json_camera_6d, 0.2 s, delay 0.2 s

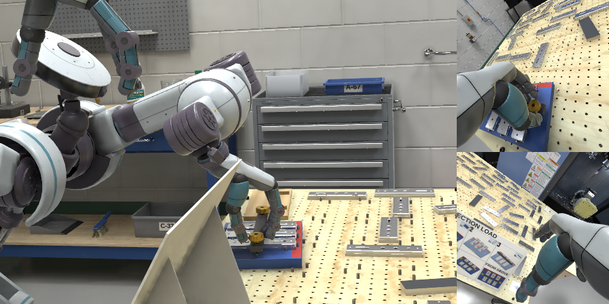R -187 -87 904, 6 98 19, 97 -1 -22, 119, tips 21 -14 152, 30 130 154, 6 130 155. L 54 160 1499, 6 98 19, -89 14 -43, 36, tips 21 -30 153, 34 -86 155, 9 -86 154. Camera 521, -6 -98 -19
{"right": {"position": [-0.187, -0.087, 0.904], "rotation": [0.217, -0.199, 0.956, 0.974, -0.014, -0.224], "gripper": 0.119, "thumb": [0.021, -0.014, 0.152], "index": [0.030, 0.130, 0.154], "middle": [0.006, 0.130, 0.155]}, "left": {"position": [0.054, 0.160, 1.499], "rotation": [0.452, 0.146, -0.880, -0.890, 0.136, -0.435], "gripper": 0.036, "thumb": [0.021, -0.030, 0.153], "index": [0.034, -0.086, 0.155], "middle": [0.009, -0.086, 0.154]}}

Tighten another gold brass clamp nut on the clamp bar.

{"right": {"position": [-0.187, -0.086, 0.904], "rotation": [0.219, -0.199, 0.955, 0.974, -0.013, -0.226], "gripper": 0.119, "thumb": [0.021, -0.014, 0.152], "index": [0.030, 0.130, 0.154], "middle": [0.006, 0.130, 0.155]}, "left": {"position": [0.055, 0.160, 1.497], "rotation": [0.452, 0.146, -0.880, -0.890, 0.139, -0.435], "gripper": 0.036, "thumb": [0.021, -0.029, 0.153], "index": [0.034, -0.086, 0.155], "middle": [0.009, -0.086, 0.154]}}
